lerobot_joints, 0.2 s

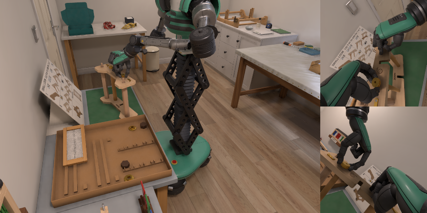R joints 6 25 -45 115 -15 -29 37, 438 41 239, 54 34 -77, 64 42 64, 0, tips 21 44 80, 17 50 125, 6 44 74, -10 41 66, -22 39 59. L joints 55 67 -74 124 52 -51 28, 405 151 246, 0 2 -100, -82 58 1, 17, tips 14 -30 123, 24 -65 124, 6 -60 123, -9 -41 57, -21 -40 52. Torso joints 437. Base. Camera 565 1252 750, -27 -80 -54, -95 32 0
{"right_j1.pos": 5.9, "right_j2.pos": 25.5, "right_j3.pos": -44.9, "right_j4.pos": 115.0, "right_j5.pos": -14.7, "right_j6.pos": -29.2, "right_j7.pos": 37.3, "right_grip.pos": 0, "right_thumb_x.pos": 21.0, "right_thumb_y.pos": 44.2, "right_thumb_z.pos": 80.3, "right_index_x.pos": 16.8, "right_index_y.pos": 50.0, "right_index_z.pos": 125.1, "right_middle_x.pos": 6.4, "right_middle_y.pos": 43.5, "right_middle_z.pos": 74.3, "right_ring_x.pos": -9.7, "right_ring_y.pos": 40.6, "right_ring_z.pos": 66.0, "right_little_x.pos": -22.4, "right_little_y.pos": 38.5, "right_little_z.pos": 59.5, "left_j1.pos": 54.7, "left_j2.pos": 66.5, "left_j3.pos": -73.9, "left_j4.pos": 124.4, "left_j5.pos": 52.5, "left_j6.pos": -51.3, "left_j7.pos": 28.2, "left_grip.pos": 18, "left_thumb_x.pos": 13.6, "left_thumb_y.pos": -30.4, "left_thumb_z.pos": 123.2, "left_index_x.pos": 23.5, "left_index_y.pos": -65.3, "left_index_z.pos": 124.1, "left_middle_x.pos": 5.7, "left_middle_y.pos": -60.2, "left_middle_z.pos": 123.3, "left_ring_x.pos": -9.5, "left_ring_y.pos": -40.7, "left_ring_z.pos": 57.3, "left_little_x.pos": -21.4, "left_little_y.pos": -40.4, "left_little_z.pos": 51.7, "t1.pos": 436.5, "forward.pos": 0.0, "left.pos": 0.0, "turn_left.pos": 0.0}

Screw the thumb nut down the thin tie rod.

{"right_j1.pos": 6.1, "right_j2.pos": 24.9, "right_j3.pos": -45.5, "right_j4.pos": 113.2, "right_j5.pos": -14.6, "right_j6.pos": -29.0, "right_j7.pos": 37.2, "right_grip.pos": 0, "right_thumb_x.pos": 21.1, "right_thumb_y.pos": 44.3, "right_thumb_z.pos": 80.8, "right_index_x.pos": 17.8, "right_index_y.pos": 45.0, "right_index_z.pos": 123.1, "right_middle_x.pos": 6.4, "right_middle_y.pos": 43.4, "right_middle_z.pos": 74.9, "right_ring_x.pos": -9.7, "right_ring_y.pos": 40.6, "right_ring_z.pos": 65.9, "right_little_x.pos": -22.2, "right_little_y.pos": 38.5, "right_little_z.pos": 60.1, "left_j1.pos": 54.7, "left_j2.pos": 66.5, "left_j3.pos": -73.9, "left_j4.pos": 124.1, "left_j5.pos": 52.6, "left_j6.pos": -51.1, "left_j7.pos": 28.0, "left_grip.pos": 3, "left_thumb_x.pos": 15.3, "left_thumb_y.pos": -48.4, "left_thumb_z.pos": 117.2, "left_index_x.pos": 22.5, "left_index_y.pos": -57.2, "left_index_z.pos": 122.1, "left_middle_x.pos": 5.6, "left_middle_y.pos": -55.1, "left_middle_z.pos": 121.3, "left_ring_x.pos": -10.5, "left_ring_y.pos": -41.7, "left_ring_z.pos": 56.3, "left_little_x.pos": -21.1, "left_little_y.pos": -40.6, "left_little_z.pos": 51.3, "t1.pos": 436.1, "forward.pos": 0.0, "left.pos": 0.0, "turn_left.pos": 0.0}
